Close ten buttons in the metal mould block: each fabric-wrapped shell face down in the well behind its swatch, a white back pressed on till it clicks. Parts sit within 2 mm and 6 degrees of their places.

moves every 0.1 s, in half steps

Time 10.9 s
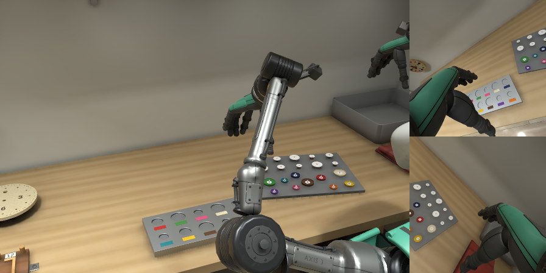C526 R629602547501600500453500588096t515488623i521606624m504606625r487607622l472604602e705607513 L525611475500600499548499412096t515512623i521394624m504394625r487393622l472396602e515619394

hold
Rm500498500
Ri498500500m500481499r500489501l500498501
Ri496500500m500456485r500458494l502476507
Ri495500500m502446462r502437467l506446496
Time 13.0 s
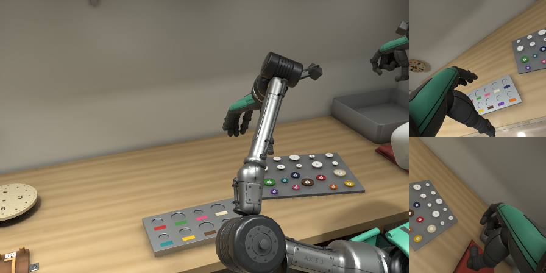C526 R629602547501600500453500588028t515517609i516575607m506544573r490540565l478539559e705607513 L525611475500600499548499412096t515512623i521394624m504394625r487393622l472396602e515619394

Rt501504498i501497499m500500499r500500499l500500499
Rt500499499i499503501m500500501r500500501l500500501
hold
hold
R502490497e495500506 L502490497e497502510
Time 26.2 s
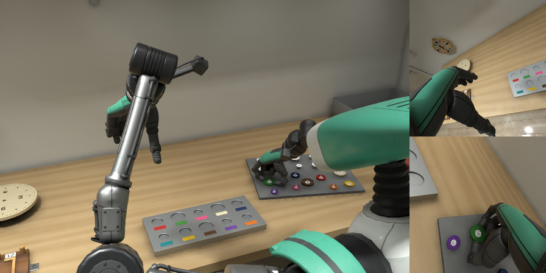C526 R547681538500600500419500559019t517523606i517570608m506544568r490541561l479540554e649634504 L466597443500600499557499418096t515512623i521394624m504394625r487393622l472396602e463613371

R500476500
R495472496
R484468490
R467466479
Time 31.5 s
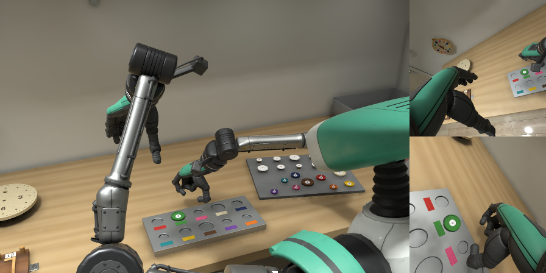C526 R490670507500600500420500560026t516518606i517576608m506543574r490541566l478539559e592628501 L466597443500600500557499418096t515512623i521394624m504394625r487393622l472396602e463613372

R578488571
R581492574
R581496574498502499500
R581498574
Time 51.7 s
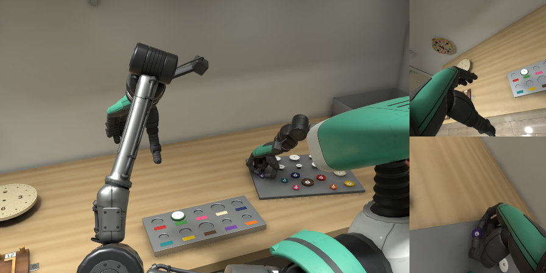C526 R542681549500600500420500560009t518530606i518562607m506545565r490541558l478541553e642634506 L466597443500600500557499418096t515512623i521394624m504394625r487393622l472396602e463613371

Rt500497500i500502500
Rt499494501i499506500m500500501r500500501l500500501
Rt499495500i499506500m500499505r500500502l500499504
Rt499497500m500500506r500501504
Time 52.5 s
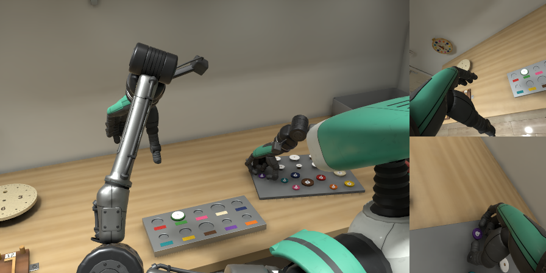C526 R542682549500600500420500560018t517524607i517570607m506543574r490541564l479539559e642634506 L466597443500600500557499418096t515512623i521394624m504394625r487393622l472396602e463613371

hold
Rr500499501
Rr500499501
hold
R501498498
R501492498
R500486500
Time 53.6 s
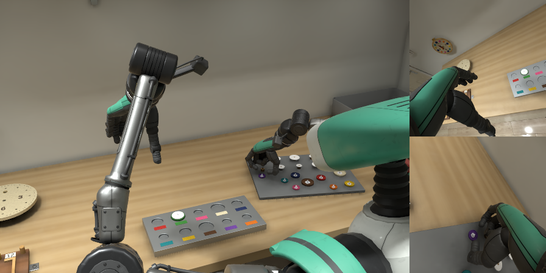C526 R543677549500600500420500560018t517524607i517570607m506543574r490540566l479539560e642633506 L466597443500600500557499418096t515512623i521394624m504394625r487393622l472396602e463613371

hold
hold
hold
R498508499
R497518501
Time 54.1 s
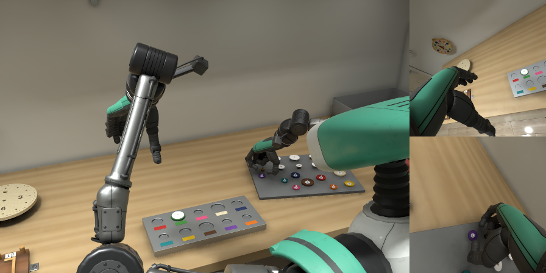C526 R543677549500600500420500560018t517524607i517570607m506543574r490540566l479539560e642633506 L466597443500600500557499418096t515512623i521394624m504394625r487393622l472396602e463613371

R499522502
R500518500
R500514500
R500510500
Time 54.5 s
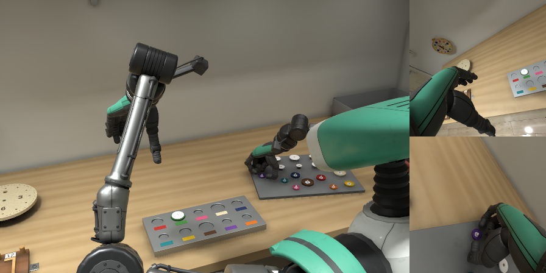C526 R542682549500600500420500560018t517524607i517570607m506543574r490540566l479539560e642634506 L466597443500600500557499418096t515512623i521394624m504394625r487393622l472396602e463613371

R500506500
hold
Rt500503500i500498501
Rt500505500i500496501
Rt501505500i501495500
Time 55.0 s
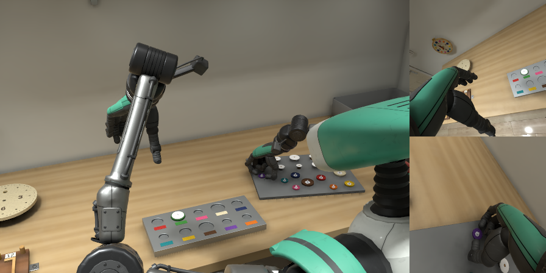C526 R542682549500600500420500560013t517527606i517567608m506543574r490540566l479539560e642634506 L466597443500600500557499418096t515512623i521394624m504394625r487393622l472396602e463613371

Ri501495500
Ri500495500
Rt500499500i499500500
Rt500499499i500499499m500500499r500500499l500500499
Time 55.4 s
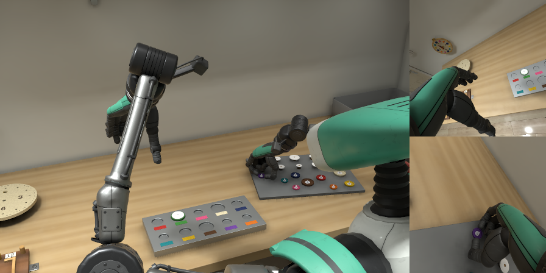C526 R542682549500600500420500560010t517529606i518564608m506543574r490540566l479539560e642634506 L466597443500600500557499418096t515512623i521394624m504394625r487393622l472396602e463613371

Rt500500499m500500497r500500497l500500497
Rt500502500i500497500l501500497
Rt500502500m500500497r500500497
Rm500500497l501501498
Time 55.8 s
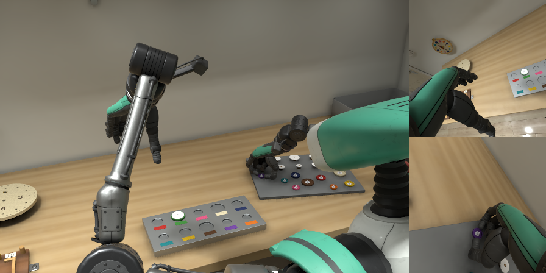C526 R542682549500600500420500560009t517529606i518563607m507543570r491540562l479539557e642634506 L466597443500600500557499418096t515512623i521394624m504394625r487393622l472396602e463613371

Rt500502499i500497499m500500497r499501498
Rt500502499l500501498
hold
R500494500
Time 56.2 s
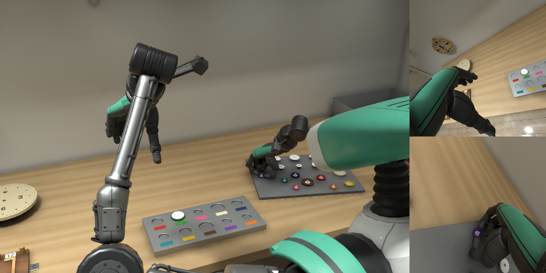C526 R542682549500600500420500560008t517530606i518563607m507543568r490541560l479540555e642634506 L466597443500600500557499418096t515512623i521394624m504394625r487393622l472396602e463613371

R500488500
R500480500
R499476496
R494468487
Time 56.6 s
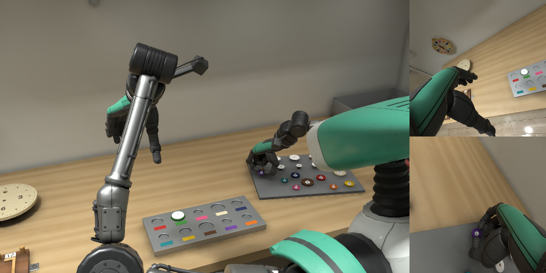C526 R542678548500600500420500560008t517530606i518562607m507543568r490541560l479540555e642633506 L466597443500600500557499418096t515512623i521394624m504394625r487393622l472396602e463613371

R486464474
R472464449
R461470426
R454478411
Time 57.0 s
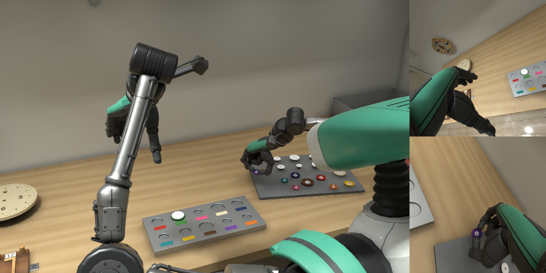C526 R537672538500600500420500560008t517530606i518562607m507543568r490541560l479540555e639631507 L466597443500600499557499418096t515512623i521394624m504394625r487393622l472396602e463613371

R449484405
R446490402e455486507
R446496402
R446500402
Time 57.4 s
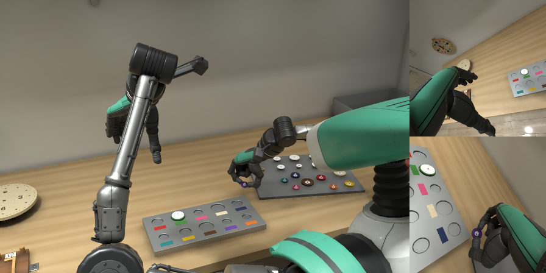C526 R526669518500600501420499560008t517530606i518562607m507543568r490541560l479540555e631629508 L466597443500600499557499418096t515512623i521394624m504394625r487393622l472396602e463613371

R448504402
R453508408
R456514416
R465518432
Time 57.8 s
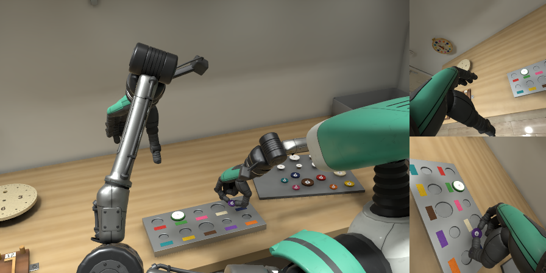C526 R514671496500600501420499560008t517530606i518562607m507543568r490541560l479540555e617629508 L466597443500600499557499418096t515512623i521394624m504394625r487393622l472396602e463613371

R474520450
R483520470
R493518485
R498510495
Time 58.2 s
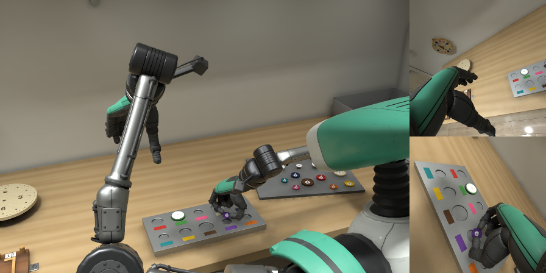C526 R511675490500600500420499560008t517530606i518562607m507543568r490541560l479540555e611630507 L466597443500600500557499418096t515512623i521394624m504394625r487393622l472396602e463613371

hold
hold
hold
R502504501
R502510501
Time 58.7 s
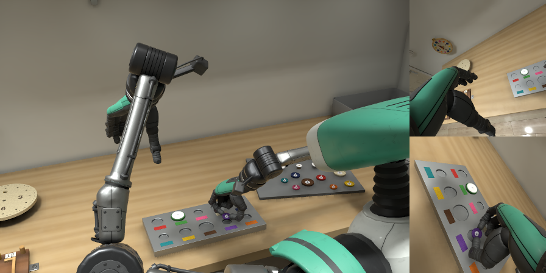C526 R511676490499600500420499560008t517530606i518562607m507543568r490541560l479540555e611631507 L466597443500600500557499418096t515512623i521394624m504394625r487393622l472396602e463613371

R502514501
R500514500
R500510500
R500506500
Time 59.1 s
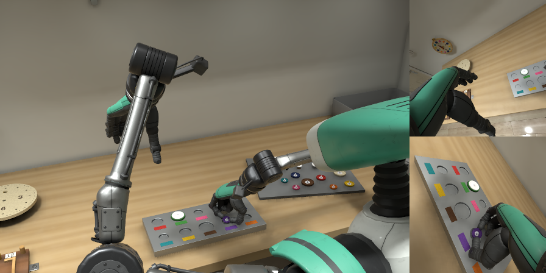C526 R511679490500600500420499560008t517530606i518562607m507543568r490541560l479540555e611632507 L466597443500600500557499418096t515512623i521394624m504394625r487393622l472396602e463613371

Ri500499500
Rt500499500i500501500
R500500500t500498500
Rt500497500i500502500
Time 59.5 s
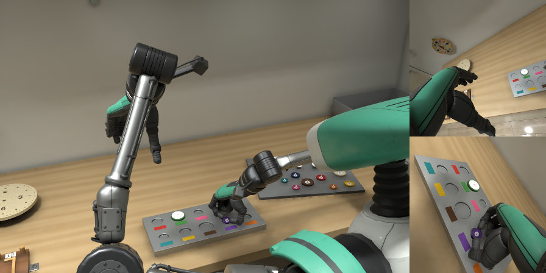C526 R511679490499600500420499560010t517529606i518563607m507543568r490541560l479540555e611632507 L466597443500600500557499418096t515512623i521394624m504394625r487393622l472396602e463613371

Rt500497500i500503500
Rt499495500i499506500m500500502r500500502l500500502
Ri499506500m500500504l500499503
Rm500500505r500500503l500498503
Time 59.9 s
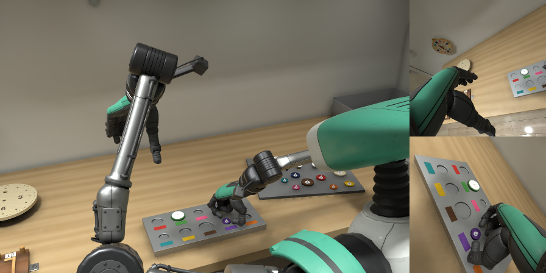C526 R511679490499600500420499560018t517524606i517569607m507543571r490541562l478540557e611632507 L466597443500600500557499418096t515512623i521394624m504394625r487393622l472396602e463613371

Rm500500504l501499503
Rr500500502
Rr500500502
Rm500500501
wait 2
R501492498t500501500i500499500
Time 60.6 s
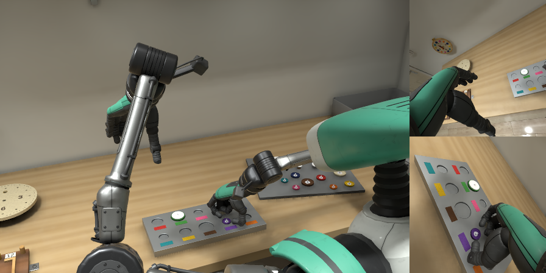C526 R511679490499600500420499560019t516523606i517570607m507543574r490541565l479539559e611632507 L466597443500600500557499418096t515512623i521394624m504394625r487393622l472396602e463613371

R501486498t500503500i500497500m500500498r500500499l500500499
R500480500m500500497r500500497l500500497
R501476503m500500497
R507474515t500499500m500500502r500499502l500500501
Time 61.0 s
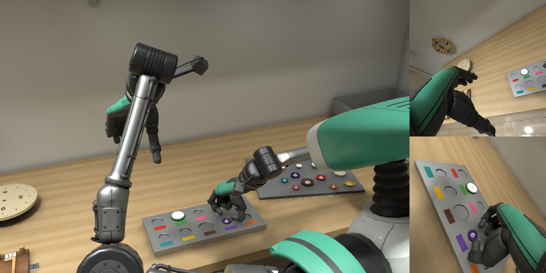C526 R511676490499600500420499560015t517526606i517568607m507543571r490541563l479539557e611631507 L466597443500600500557499418096t515512623i521394624m504394625r487393622l472396602e463613371

R516472533500502500500t500501500i500498500m500500501r500500501l500500501
R524474558498506499500t501500500i500501500m500500502r500500502l500500502
R531480577498506499500r500500502
R537486590500506500500
